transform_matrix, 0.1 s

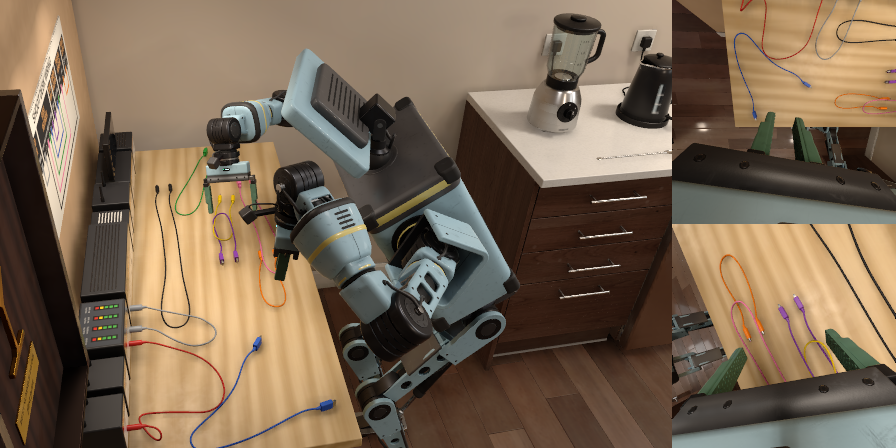R 463 -216 126, -3 43 -90, 96 -23 -14, 110. L 410 286 320, 15 -4 -99, -21 -98 0, 26. Base. Camera 568 1290 1184, -21 -78 -59, -97 22 5
right matrix: 0.266 0.964 -0.026 0.463 0.872 -0.229 0.433 -0.216 0.411 -0.138 -0.901 0.126; gripper: 0.110
left matrix: 0.966 -0.210 0.154 0.410 -0.207 -0.978 -0.035 0.286 0.158 0.002 -0.987 0.320; gripper: 0.026
base: 0.000 0.000 0.000

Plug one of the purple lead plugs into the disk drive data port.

right matrix: 0.114 0.993 -0.031 0.466 0.915 -0.092 0.394 -0.183 0.388 -0.073 -0.919 0.123
left matrix: 0.965 -0.210 0.154 0.410 -0.207 -0.978 -0.036 0.286 0.159 0.003 -0.987 0.320
